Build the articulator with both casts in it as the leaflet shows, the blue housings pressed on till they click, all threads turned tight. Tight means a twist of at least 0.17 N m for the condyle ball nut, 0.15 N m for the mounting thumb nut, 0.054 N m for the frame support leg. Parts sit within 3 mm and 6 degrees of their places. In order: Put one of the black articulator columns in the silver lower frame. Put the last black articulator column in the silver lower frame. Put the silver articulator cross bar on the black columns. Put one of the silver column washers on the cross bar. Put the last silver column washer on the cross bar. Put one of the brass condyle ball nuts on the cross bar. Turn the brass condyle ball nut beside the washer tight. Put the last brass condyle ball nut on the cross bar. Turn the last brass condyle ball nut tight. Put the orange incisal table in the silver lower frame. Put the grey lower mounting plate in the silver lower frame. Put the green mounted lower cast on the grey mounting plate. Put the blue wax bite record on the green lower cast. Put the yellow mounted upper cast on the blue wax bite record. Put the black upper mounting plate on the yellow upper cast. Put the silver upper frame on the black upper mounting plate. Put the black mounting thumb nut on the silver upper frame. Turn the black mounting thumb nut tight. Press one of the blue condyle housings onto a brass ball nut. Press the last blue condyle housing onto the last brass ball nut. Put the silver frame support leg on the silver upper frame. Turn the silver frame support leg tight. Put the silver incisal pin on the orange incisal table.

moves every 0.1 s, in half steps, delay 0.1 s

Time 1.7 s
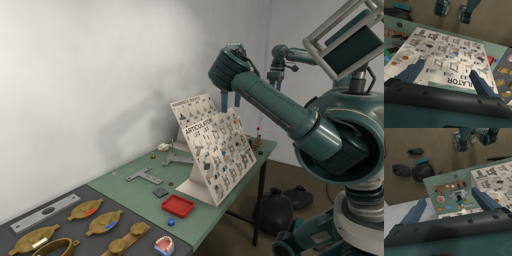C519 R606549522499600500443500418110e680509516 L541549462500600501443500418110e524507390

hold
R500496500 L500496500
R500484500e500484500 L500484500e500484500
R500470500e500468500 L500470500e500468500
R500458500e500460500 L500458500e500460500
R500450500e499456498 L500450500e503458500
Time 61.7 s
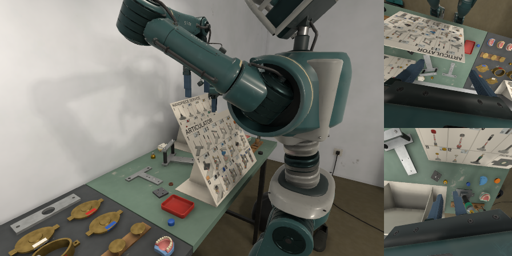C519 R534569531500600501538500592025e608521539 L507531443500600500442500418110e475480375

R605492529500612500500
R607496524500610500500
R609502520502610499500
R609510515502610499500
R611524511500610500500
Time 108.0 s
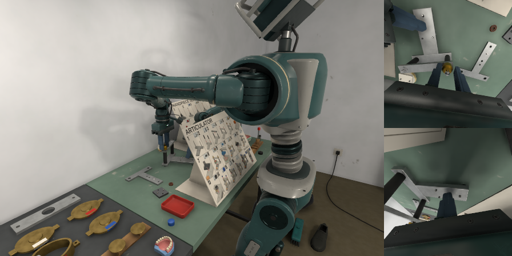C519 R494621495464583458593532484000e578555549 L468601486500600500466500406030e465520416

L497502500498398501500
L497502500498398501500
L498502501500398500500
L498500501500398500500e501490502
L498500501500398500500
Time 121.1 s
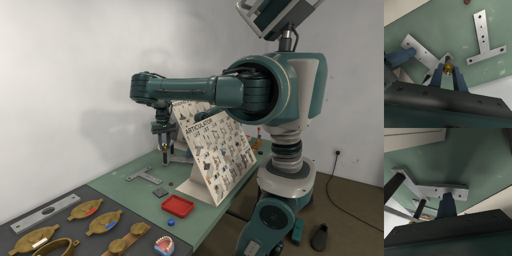C519 R494621495465583458594532484000e578555549 L468601485500600499406500467025e465522415

L498502501
hold
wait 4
L496502501
hold
hold
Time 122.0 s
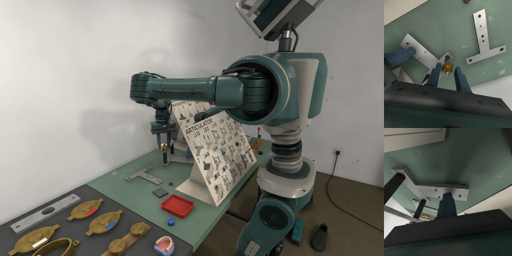C519 R494621495465583458594532484000e578555549 L467601486500600500406500467033e465522415

hold
L500504503500486500497
L500504503500466500500e501494504
L500504503500438500500
L497502502501414502500
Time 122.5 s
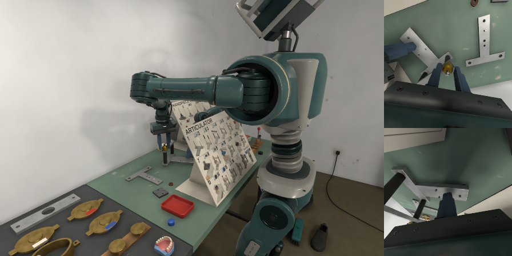C519 R494621495465583458594532484000e578555549 L467602486500600500413500450030e465522416

L498502501500404500500
L498502501500402500500
L498502501500402500500
Re498506497 L498500501500404500500e501490504
L497500500500404500500
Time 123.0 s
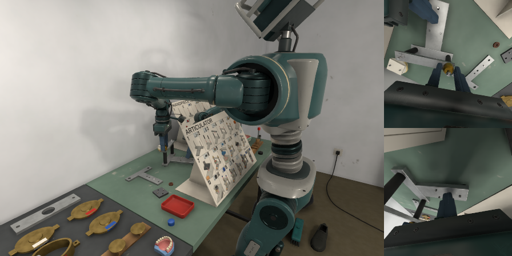C519 R494621495465583458594532484000e578555549 L468602486500600500487500401030e465521416

L498502501498402501500
L498502501498402501500
L498502501500402500500
L497502500500404500500
L497502500500404500500e501490502
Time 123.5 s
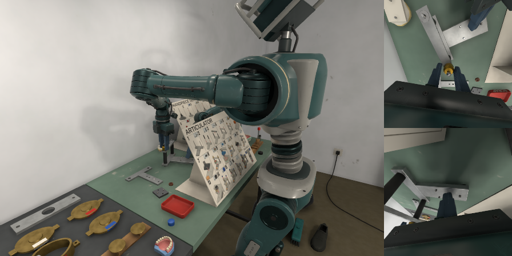C519 R494621495465583458594532484000e578555549 L467602486500600500572500431030e466519417

L498500501500402500500
L498500501500402500500
L498502501498402501500
L498502501498410501500
L498502501500444500500
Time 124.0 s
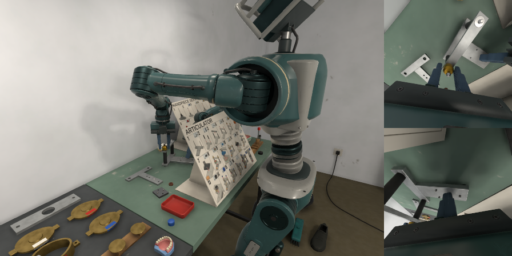C519 R494621495465583458594532484000e578555549 L468602486500600500599500517030e466518417

hold
L497502500500498500500
L497502500500500500470
hold
hold
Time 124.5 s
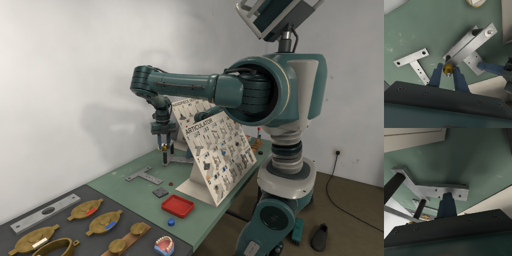C519 R494621495465583458594532484000e578555549 L468602486500600500595500533024e466517417

hold
L496502501500506500500
L496502501500542500500
L496502501500578500500e500500500
L496502501500594500500
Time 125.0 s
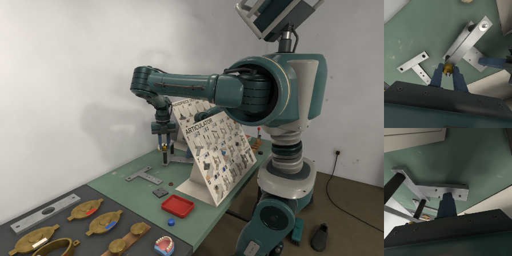C519 R494621495465583458594532484000e578555549 L468602486500600500599500512024e466518417

L496502501500598500500
L496502501500596500500
L496502501499596498500
L496502501500598497500
L494502502500598497500
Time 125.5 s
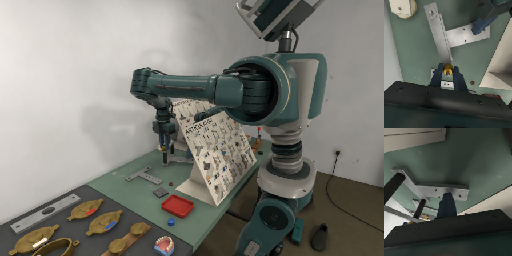C519 R494621495465583458594532484000e578555549 L468602486500600500570500428024e466519417

L494502502500598500500e500502500
L494500502500598500500
L494500502500598500500
L494500502500596500500
L494500502502598499500
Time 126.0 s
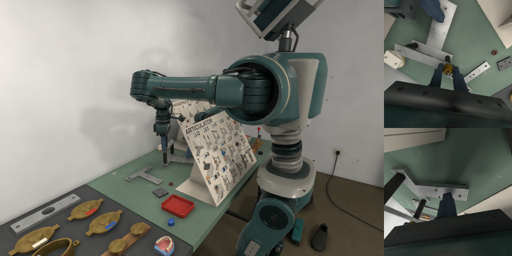C519 R494621495465583458594532484000e578555549 L468602486500600500484500401024e465521416

L494500502502594499500
L494500502500572500500
L494500502500546500500e500496503
L495500504500524500500
hold
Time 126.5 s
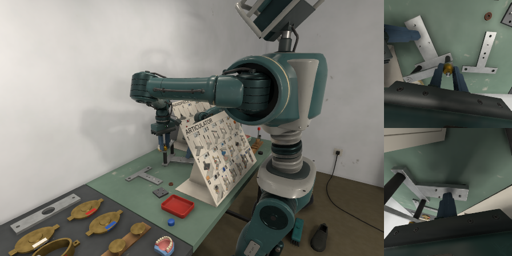C519 R494621495465583458594532484000e578555549 L468602486500600500427500432024e465521416

hold
L495500504501502502500
hold
hold
L495500504500500500510
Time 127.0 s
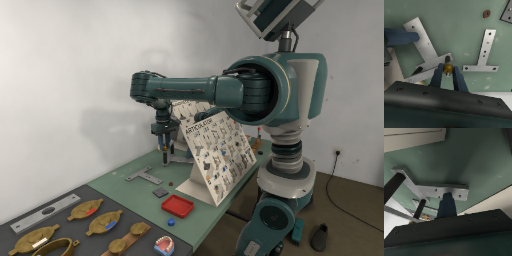C519 R494621495465583458594532484000e578555549 L468602486500600500426500433024e465521416

L495500504500500500509
hold
hold
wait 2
L498502501500500500467
hold
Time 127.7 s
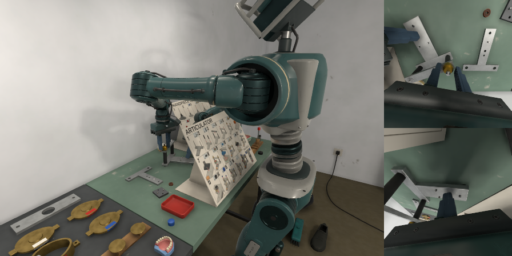C519 R494621495465583458594532484000e578555549 L468602486500600500426500433033e465521416

hold
hold
L497502500500514500500
L497502500502538499500
L497502500502550499500
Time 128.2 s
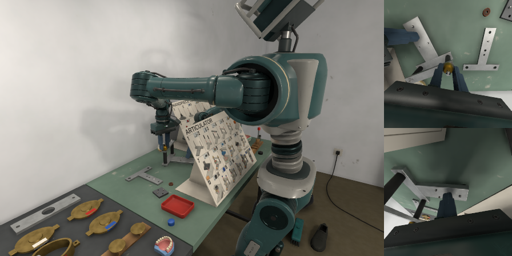C519 R494621495465583458594532484000e578555549 L468602486500600500423500436024e465521416

L497502500500546500500
L497502500500530500500
L497502500500514500500
hold
hold
